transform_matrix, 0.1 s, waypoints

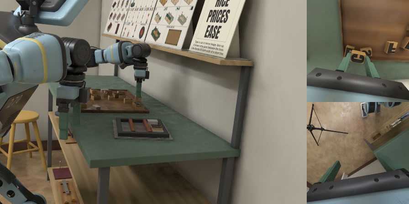R 380 -305 118, 0 0 -100, 0 100 0, 110. L 501 431 80, 0 1 -100, -13 99 1, 41. Base. Camera 625 -1198 410, -3 98 -22, 100 5 8
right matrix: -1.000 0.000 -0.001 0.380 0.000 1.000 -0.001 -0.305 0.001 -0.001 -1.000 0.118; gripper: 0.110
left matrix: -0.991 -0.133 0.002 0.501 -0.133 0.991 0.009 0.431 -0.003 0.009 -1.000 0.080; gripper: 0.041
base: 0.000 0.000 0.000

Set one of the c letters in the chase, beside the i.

right matrix: -1.000 0.000 0.000 0.381 0.000 1.000 0.000 -0.304 0.000 0.000 -1.000 0.118
left matrix: -0.987 0.163 0.005 0.521 0.163 0.987 0.008 0.370 -0.003 0.009 -1.000 0.080; gripper: 0.031
